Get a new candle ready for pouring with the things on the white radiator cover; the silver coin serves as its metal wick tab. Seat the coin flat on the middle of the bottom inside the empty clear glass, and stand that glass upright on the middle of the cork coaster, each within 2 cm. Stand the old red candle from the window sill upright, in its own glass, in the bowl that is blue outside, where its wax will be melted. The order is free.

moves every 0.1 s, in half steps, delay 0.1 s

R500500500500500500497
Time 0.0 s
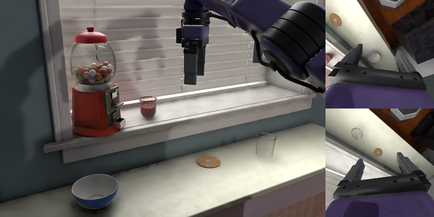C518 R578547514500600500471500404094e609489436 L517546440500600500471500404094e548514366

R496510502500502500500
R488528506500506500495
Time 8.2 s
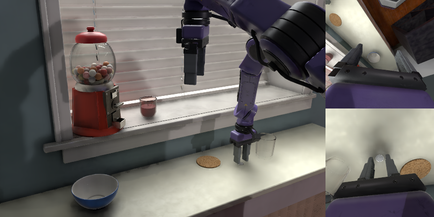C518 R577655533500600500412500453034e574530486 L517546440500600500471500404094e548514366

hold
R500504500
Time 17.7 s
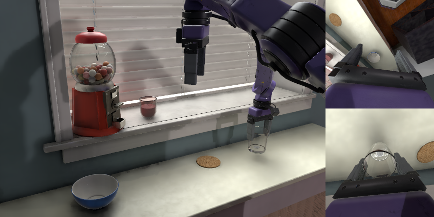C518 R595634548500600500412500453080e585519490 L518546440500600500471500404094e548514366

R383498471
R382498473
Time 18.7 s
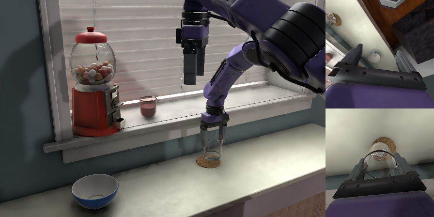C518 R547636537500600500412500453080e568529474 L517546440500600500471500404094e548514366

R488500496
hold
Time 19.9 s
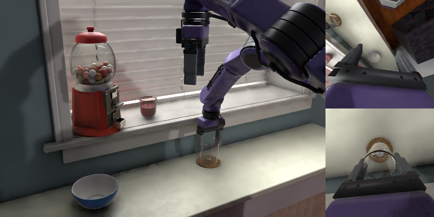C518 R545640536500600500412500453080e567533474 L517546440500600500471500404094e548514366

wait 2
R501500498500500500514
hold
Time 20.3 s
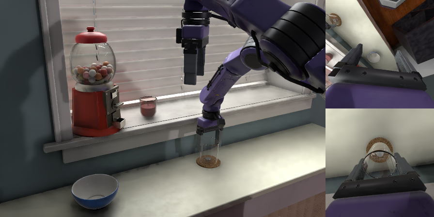C518 R545640536500600500412500453080e567533474 L517546440500600500471500404094e548514366

hold
hold
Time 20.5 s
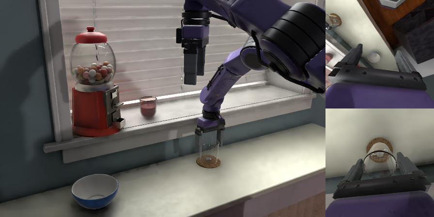C518 R545641536500600500412500453094e567533474 L517546440500600500471500404094e548514366

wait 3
R500478500
R500454500
R499420502
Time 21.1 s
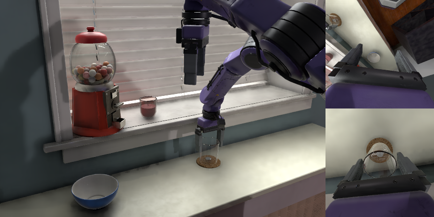C518 R545640536500600500412500453094e567533474 L517546440500600500471500404094e548514366

R497398500e515446472
R488388504507498505500e517442465
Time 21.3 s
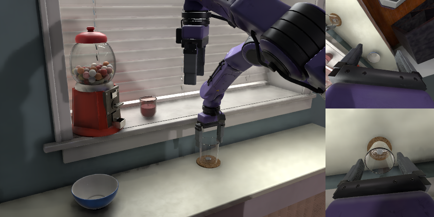C518 R545634536500600500412500453094e568529473 L517546440500600500471500404094e548514366

R475390507510494510500e517444458
R459402510520488517500
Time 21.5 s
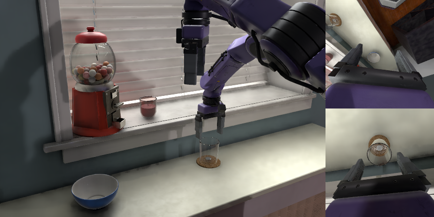C518 R544624536499600501412500453094e570523470 L518546440500600500471500404094e548514366

R446410514525484523500
R438418515529484525500
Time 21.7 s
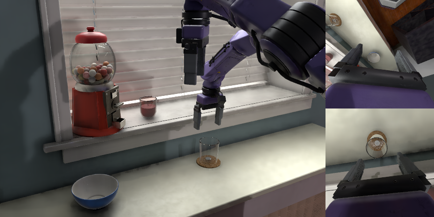C518 R541615537494600506413498450094e571519466 L517546440500600500471500404094e548514366

R434418517530484526500
R431420518530482526500
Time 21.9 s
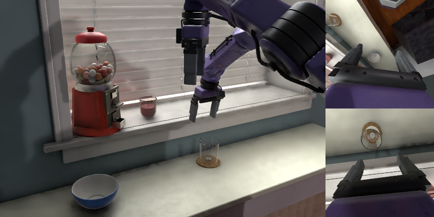C518 R535607538486598514416496445094e573515462 L517546440500600500471500404094e548514366

R430422516532482527500
R428428515531482529500e516478477
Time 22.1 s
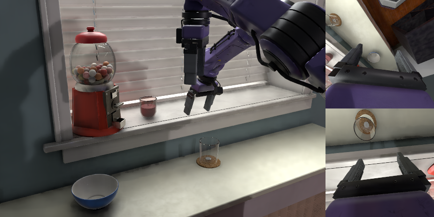C518 R529600540478595522420495441094e575512460 L517546440500600500471500404094e548514366

R425434516531482529500
R422444516531482529500
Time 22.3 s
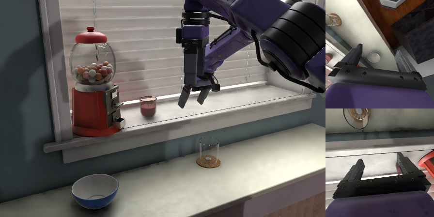C518 R523594541468590530424494436094e576509457 L517546440500600500471500404094e548514366

R418450518532482527500
R416460519532484527500
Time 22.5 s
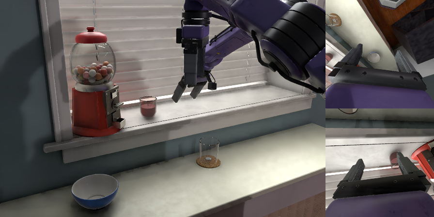C518 R516588543459584536428494431094e577508457 L517546440500600500471500404094e548514366

R411464518531482529500
R408474516531482529500e524494563
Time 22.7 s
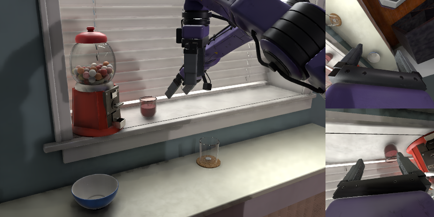C518 R509585545450576541432495427094e578508458 L517546440500600500471500404094e548514366

R411484515529484528500e550496613
R423494512525486523500e579510661
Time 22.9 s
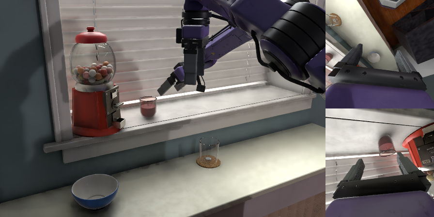C518 R501582546441568545437496422094e580507463 L517546440500600500471500404094e548514366

R439492511519490518500e589526668
R460484511512494514500e567530621
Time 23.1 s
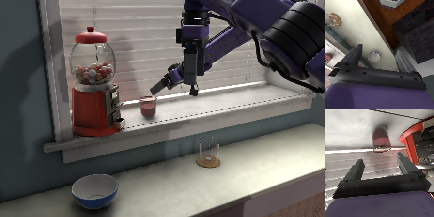C518 R493582547435560547441499420094e585507475 L517546440500600500471500404094e548514366

Re533522560
hold
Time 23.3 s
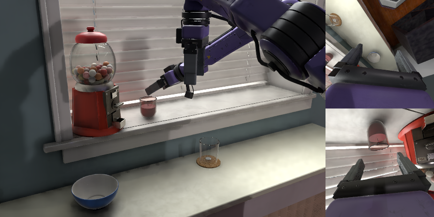C518 R489581548431555548442500418094e592510487 L518546441500600500471500404094e548514365

hold
hold
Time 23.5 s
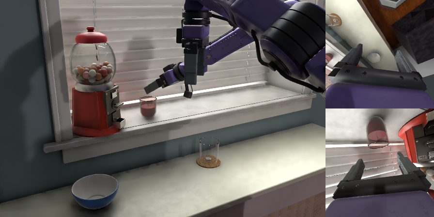C518 R489580548431553549443500418094e593511489 L518546440500600500471500404094e548514366

hold
hold
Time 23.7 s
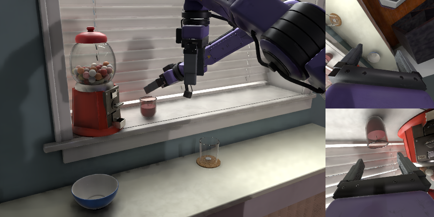C518 R488580548431553549443500418094e593511490 L517546440500600500471500404094e548514366

hold
R500502500
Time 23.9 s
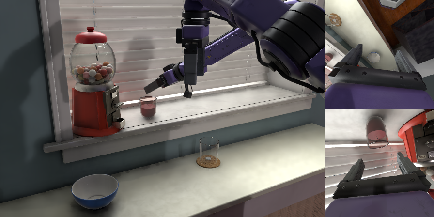C518 R489580548431553548443500418094e593511490 L518546440500600500471500404094e548514366

R500502500
hold
